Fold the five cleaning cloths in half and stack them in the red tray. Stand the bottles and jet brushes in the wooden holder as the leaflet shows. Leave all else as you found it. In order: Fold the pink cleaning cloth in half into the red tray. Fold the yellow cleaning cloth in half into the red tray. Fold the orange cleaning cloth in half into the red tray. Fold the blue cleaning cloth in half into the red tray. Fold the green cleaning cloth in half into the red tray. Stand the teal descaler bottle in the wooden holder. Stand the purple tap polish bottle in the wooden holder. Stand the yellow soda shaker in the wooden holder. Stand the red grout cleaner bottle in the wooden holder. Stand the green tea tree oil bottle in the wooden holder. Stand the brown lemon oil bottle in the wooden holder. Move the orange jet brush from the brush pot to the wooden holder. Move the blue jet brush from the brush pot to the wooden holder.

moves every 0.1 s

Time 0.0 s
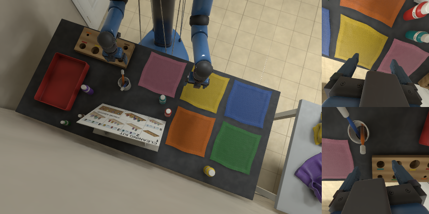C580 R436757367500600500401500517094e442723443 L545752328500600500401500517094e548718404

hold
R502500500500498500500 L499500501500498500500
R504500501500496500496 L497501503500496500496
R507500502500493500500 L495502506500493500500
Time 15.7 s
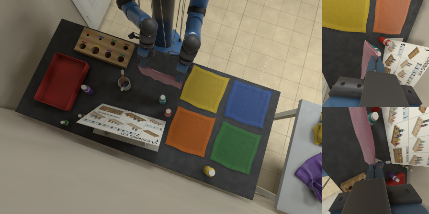C580 R475735348481589459464455418007e452721435 L521735328482590459463456418006e547722421

R501482479496505502500 L498482471497505502500
R501483479497505501500 L497484471498505501500
R502485479498505501500 L497485471498505501500
R502486479499506501500 L498485470498506501500
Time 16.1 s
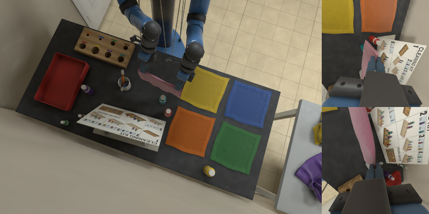C580 R476728339476587458458452423007e457718425 L519728315477588458457452423006e545719408

R503486479499506500500 L499486470499506500500
R503487479499506500500 L499487470499505500500
R504488478499506501500 L498487470499505500500
R505487478499506501500 L499487470499506500500
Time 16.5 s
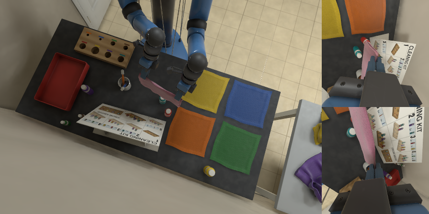C580 R477723330472587459452451428007e462713415 L518723303473587459452452427006e544714394

R505487479500505500500 L500488470499506501500
R506487479500505500500 L500488470499506501500
R507487478499506500500 L500487470499506500500
R507488478499506500500 L501487470500506500500
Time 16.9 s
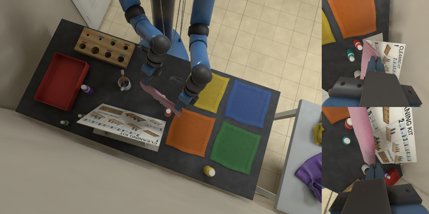C580 R480716319468587462445450433007e467706405 L518717287469587462445451433006e544706381

R507488479500506500500 L501488471500506500500
R507489480500506500500 L501489473499505500500
R507490482499505500500 L501490475499505500500
R506491484499504500500 L501491479500504500500
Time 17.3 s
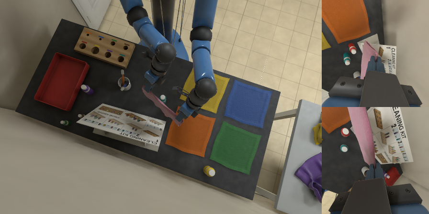C580 R483712310465586464440450438007e471698396 L518712275465587465439451438006e544696369

R505492487500503500495 L501492483500503500500
R504494490500503500500 L501494486499503500500
R503496493 L501495490499502500500
R502498497 L500497495500501500500
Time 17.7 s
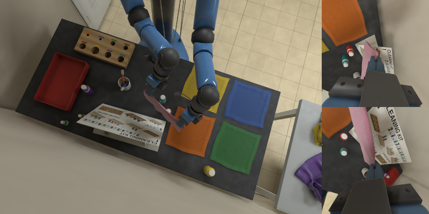C580 R485710306463586466438450440005e474693391 L519710270464587466437450440006e545690364

hold
R500499501
hold
hold
R500500500500501500500
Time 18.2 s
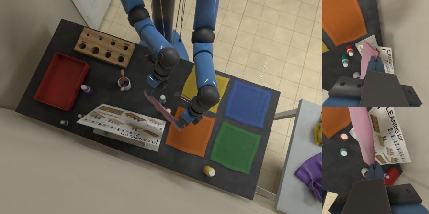C580 R485710306463586465438450440005e474692391 L519710269464587466437450440006e545689363

hold
hold
hold
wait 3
R500498501 L500498501
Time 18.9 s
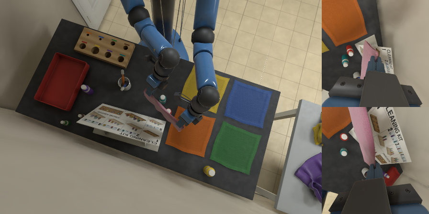C580 R485710306463586466437450440005e474692391 L519710269464587466437450440006e545689363

R500491501e500492500 L500491500e500492500
R500483500e500483500 L500483500e500483500
R500477500e500478499 L500477501e500478499
R500475501e500479499 L500475502e500478499
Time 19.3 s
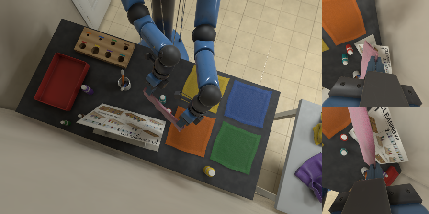C580 R485703305463586466437450440005e474686391 L519703269464587466437451440006e545683363

R500476501e500480499 L500476501e500479499
R500482501e499482501 L500482500e500481500
R500490500e498486502 L500490500e500485502
hold
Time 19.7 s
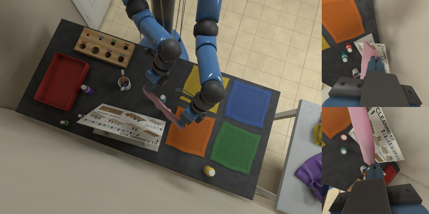C580 R485695306463586466437450440005e474678391 L519695270464587466437450440006e545675363

hold
hold
hold
L500499500
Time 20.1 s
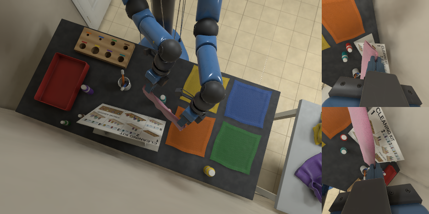C580 R485695306463586466437450440005e474678391 L519696270464587466437451440006e545675363

B500500498
B501499491
B502497482
R498500500500500499500 B504496473
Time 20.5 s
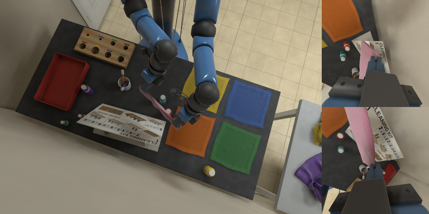C580 R479695306462586467435450443005e471678391 L511695269462587467435450443006e541675362

B505494464
B506493455
B506492448
B507491441
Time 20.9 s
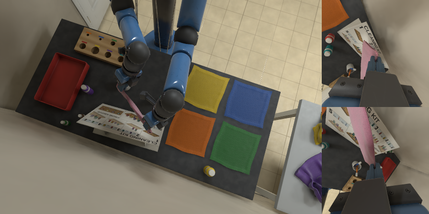C580 R451695308458587473427450453005e458678394 L478696267458587473427451453006e524675355

B508490435
B509489430
B509489427
B509489424
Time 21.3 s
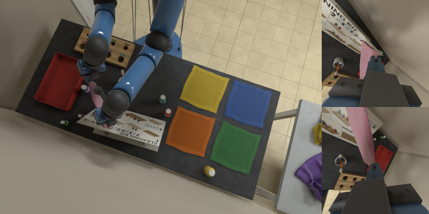C580 R413695320453587483419450470005e439678401 L430696273453587483419450470006e495675350

B509488422
B509488422
B509488422
B509488423
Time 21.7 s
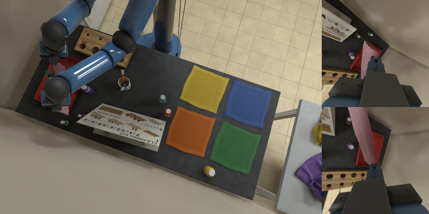C580 R375695343451587495414450491005e420678415 L380696293451587495414451490006e462675351

B509488426
B509489431
B508491436
B507492442
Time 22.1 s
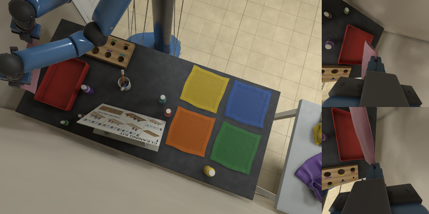C580 R347695369451587505414450509005e406678431 L341696320451587505413451509006e433675359

B506492448
B505493456
B504495465
B504496473
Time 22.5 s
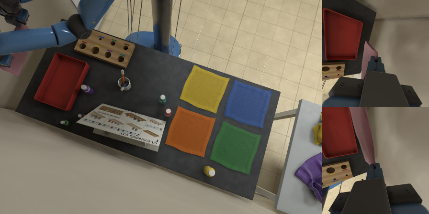C580 R333695388452587511416450520005e399678442 L322695340452587511415451520006e416675368

B503497482
B501499492
hold
hold
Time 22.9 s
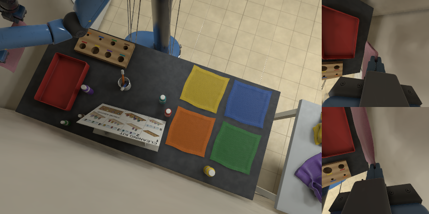C580 R331695391452587513416450522005e398678445 L318696343452587513416451522006e412675370

hold
hold
hold
hold
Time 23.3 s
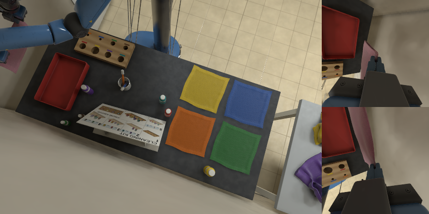C580 R331695391452587513416450522005e398678445 L319695343452587513416450522006e412675370

hold
hold
hold
hold
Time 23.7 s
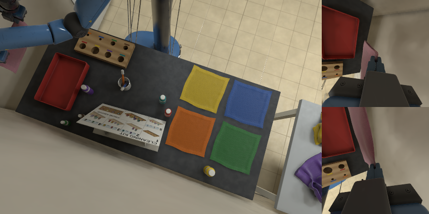C580 R331695391452587513416450522005e398678445 L318696343452587513416450522006e412675370

hold
hold
hold
hold
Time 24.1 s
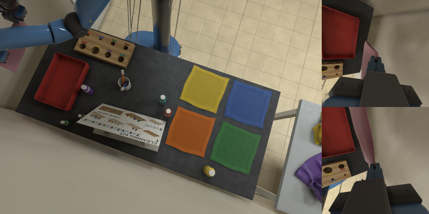C580 R331695391452587513416450522005e398678445 L318696343452587513416451522006e412675370

hold
R501501500 L501501500
R501505500e500505500 L501505500e500505500
R500510500e500511500 L500510500e500511500
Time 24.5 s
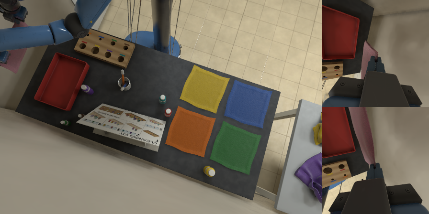C580 R331697391452587513416450522005e398679445 L319697343452587513416450522006e412676370

R500515500e500516500 L500515500e499516500
R499518500e500519500 L499519500e500519500
R500523500e500522501 L500523500e501521500
R500525501e501522502 L500525500e501522501
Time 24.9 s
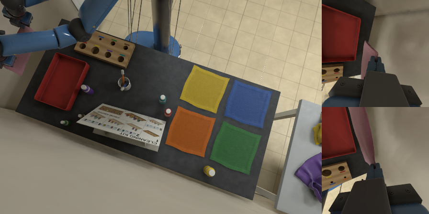C580 R331705391452587513416450522005e398687445 L318705343452587513416451522006e412684370

R501522501e501521501 L501522500e501521501
R501519500e500520500 L501519501e500520500
R501519500e500520500 L501519501e500520500
R500518500e500519500 L500518500e500519500
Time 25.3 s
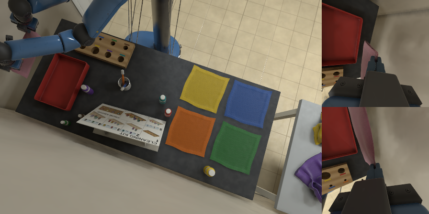C580 R331716391452587513416450522005e398696446 L319716343452587513416451522006e413693371

R500519500e500519500 L500518500e500519500
R500518500e500519500 L500518500e500519500
R500518500e500519500 L500518500e500519500
R500518500e500519500 L500518500e500519500
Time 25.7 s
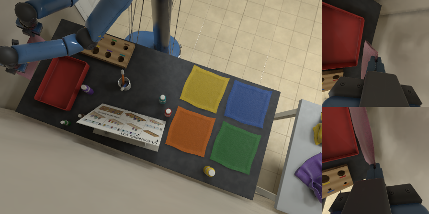C580 R331725391452587513416450522005e398705446 L318725343452587513416450522006e412702371

R500518501e500520500 L500518500e500519500
R500519501e500520500 L500519501e500520500
R500520500e500520500 L501520501e500520500
R501519500e500520500 L501520500e500520500
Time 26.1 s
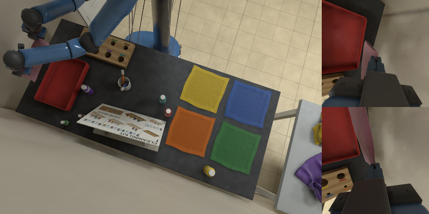C580 R331732391452587513416450522005e398714446 L319733343452587513416451522006e412711371

R501518500e500520500 L500518500e500519500
R500519500e500520500 L500518500e500519500
R500520500e500520500 L500519500e500520500
R500519501e500520500 L500520500e500520500
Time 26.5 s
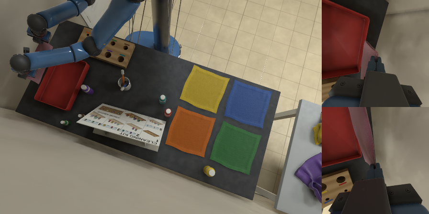C580 R331741391452587513416450522005e398723446 L318741343452587513416450522006e412720371

R500519501e500520500 L500519500e500520500
R500517500e500519499 L501517500e499519500
R501513500e499517498 L501512500e499518499
R501507500e499511499 L500507500e499511499
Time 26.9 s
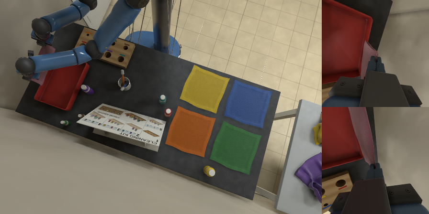C580 R331749391452587513416450522005e398731445 L319749343452587513416450522006e412728370

hold
hold
hold
hold
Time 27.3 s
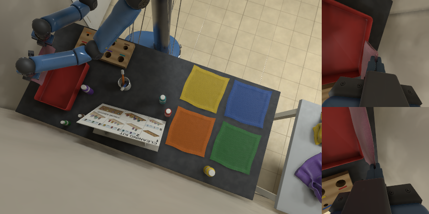C580 R331749391452587513416450522005e398732445 L319749343452587513416450522006e412729370

hold
hold
hold
R501500496500501500500 L500500497500501500500
R501501491500502500500 L499501492500502500500
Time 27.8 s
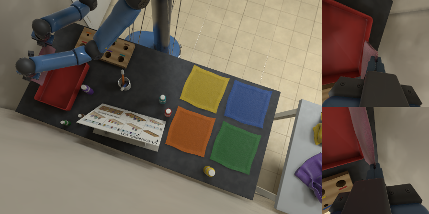C580 R331750391452587513416450522005e398731445 L318750343452587513416451522006e412729370

R502502486500503500500 L497502486500503500500
R502504482500504500500 L496504482500503501500
R502507479499504501500 L496507480500504501500
R502511478499504501500 L496510481500504500500
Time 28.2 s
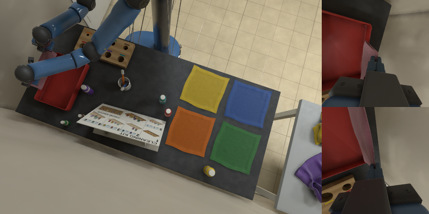C580 R332751384453587516417450526005e397726440 L317751336452587515417450526006e410724365

R502517484499503500500 L497516486500503500500
R502522492499502499500 L499522493499502500500
R503525496 L501525497
R504525498499501499500 L503525498499500499500
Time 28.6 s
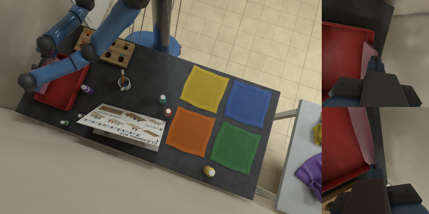C580 R333761377453587517418451529005e398723437 L316761331453587517418450529006e410722363

R509524498 L508523497
R513521496500500499500 L513521496499500499500
R515517495499500499500 L515518495
R515514495499500499500 L515515495500500499500
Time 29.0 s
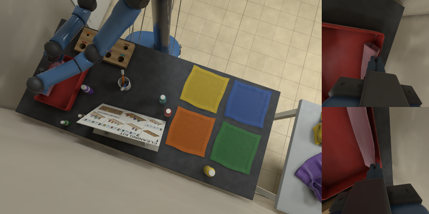C580 R337771376455588516418452530005e400725437 L321771329455588516418452530006e414726364

R512511496500500499500 L512510496500500499500
R509507497500500499500 L509506498
L505503499
hold
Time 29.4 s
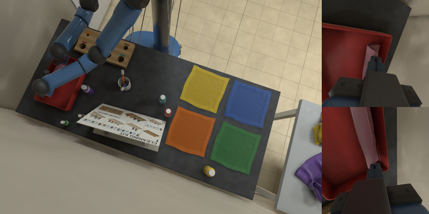C580 R341774374456588516417453530005e402725437 L325774328455588516417453530006e416729364

hold
R500500501
hold
R502501500 L501501499
R504503498 L504503498
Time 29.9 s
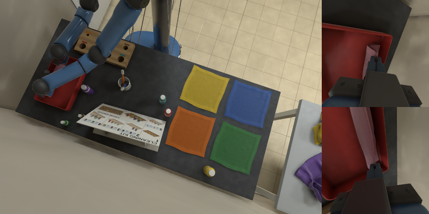C580 R341774374456588516417453530005e402726437 L325774328456588516417453530006e416729363

R507506497 L508506498500500499500
R511508497500500499500 L511508497
R514510496 L513510495499500499500
R516512495499500499500 L515512495
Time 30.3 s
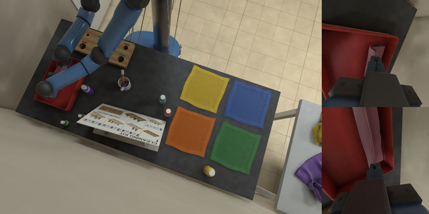C580 R346778373457589516417454530005e404726436 L329778326457589515416454530006e419732364

R517513494 L517513495500501499500
R518514494499500498500 L518514494500501498500
R518514494 L518514494499500498500
R517514494499500498500 L518513494
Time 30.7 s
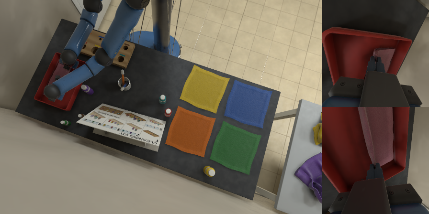C580 R354784370458590515416456530005e407726435 L337784323459590515416456531006e424736364

R517512495 L517512495500500499500
R515510495 L514510495500500499500
R512509496500500499500 L511508496499500499500
R509506497499500498500 L509506497499500499500
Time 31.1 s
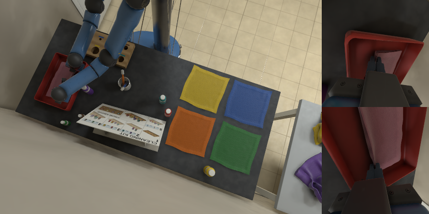C580 R360789367459590515415457530005e410725434 L343789321460590514415457531006e428739364

R506504499 L506504498500500499500
hold
hold
R500500500
hold
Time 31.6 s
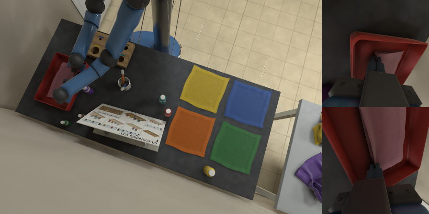C580 R362790367460591514415458531005e410726434 L345790320461591515415458531006e428739364

R500500500501500500510 L500500501500500500507
R500500500501500500509
R500499500 L500500500
hold
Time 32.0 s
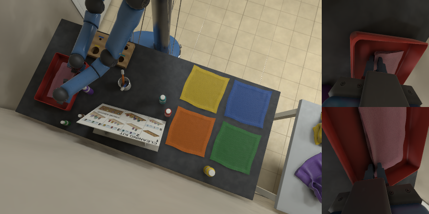C580 R362790367460591515415458530014e410725433 L345790320461591515415458531013e428739364

R500499500499500500511 L500498500500500500511
R501498500 L501498500
R501497500500500500520 L501497500500500500509
R501497500 L501497500
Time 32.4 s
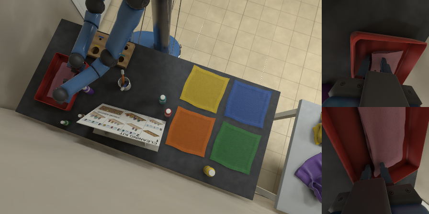C580 R362789367460591514415458531034e410726434 L345789320461591515415458531033e428739364

R502496499500500500509 L502495499500500500504
R503494499 L503494499
R503491499500500500504 L504492499500500500504
R504489499 L504489499
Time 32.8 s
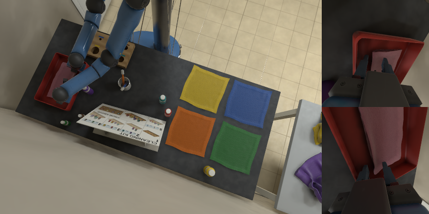C580 R363786366460591514415458531042e411726434 L346786320461591515415458531041e429740364

R504485499500500500506 L503484499500500500505
R503480499 L503480499
R501479500500500500506 L502479500500500500507
R500480500 L499480501
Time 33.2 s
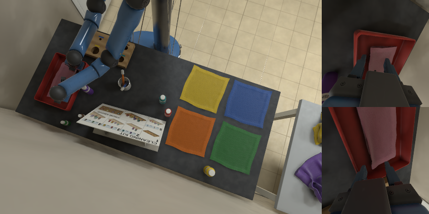C580 R364778366460591514415458531054e411726434 L347778319461591514415458531053e429740363

R499484501500500500505 L498483501500500500505
R498488501 L499488501
R499493501 L499493500
hold
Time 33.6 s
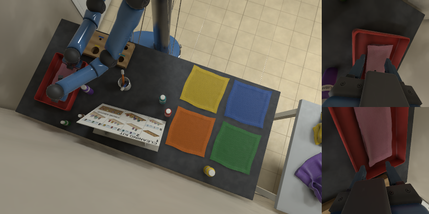C580 R363773366460591514415458531059e411726434 L346773319461591514415458531058e428738363

R500499500 L500499500
hold
hold
R500499500 L500498500
R500495500e500494499 L500495500e500496500
